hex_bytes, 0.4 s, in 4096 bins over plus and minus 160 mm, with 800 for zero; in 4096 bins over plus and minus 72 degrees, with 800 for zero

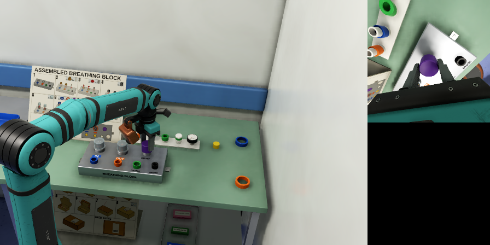R -95 954 1203, 0 100 0, 63 0 -77, 43. Base. Camera 1845, 3 57 82, 100 -5 0

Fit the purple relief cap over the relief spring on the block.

7F380980080B7FEB91A9B800800800
